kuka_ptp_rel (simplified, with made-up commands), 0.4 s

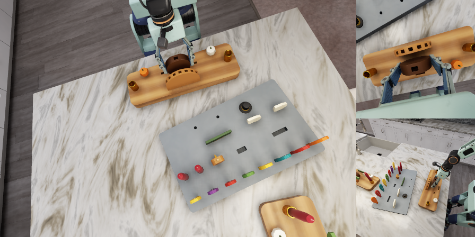R joints -30 10 -25 137 10 25 -8, 394 37 104, 18 2 -98, 8 -100 0, 87. Torso joints 437. Camera 811 76 700, -33 -11 -94, 16 97 -17

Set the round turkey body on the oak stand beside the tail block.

PTP_REL {A1 1.04, A2 1.44, A3 0.93, A4 0.33, A5 1.82, A6 -1.62, A7 -1.74}
GRIP(77.2)
